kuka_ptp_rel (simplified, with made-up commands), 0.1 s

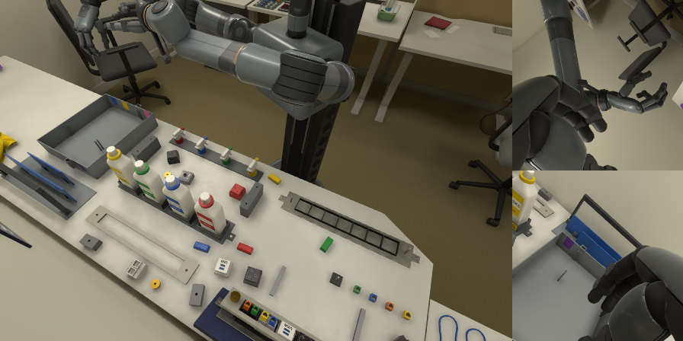R joints 35 89 -4 80 103 -86 -24, 549 -524 321, -1 0 -100, 88 48 -1, 37, tips 16 20 124, 26 73 125, 6 74 125, -13 40 67. L joints 116 45 -85 106 51 -4 -25, 514 -250 488, 76 -64 -9, 65 75 14, 37, tips 16 -20 124, 26 -74 124, 6 -73 125, -13 -40 66. Torso joints 576. Base. Camera 668 582 794, -37 -48 -79, -79 62 0

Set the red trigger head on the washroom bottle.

R: PTP_REL {A1 0.26, A2 0.00, A3 -0.07, A4 -0.08, A5 -0.03, A6 -0.16, A7 0.04}
R: GRIP(37.5)
L: PTP_REL {A1 0.82, A2 -1.42, A3 0.41, A4 -1.08, A5 7.72, A6 -4.90, A7 4.58}
L: GRIP(37.3)
SET_torso({t1 -1.2})
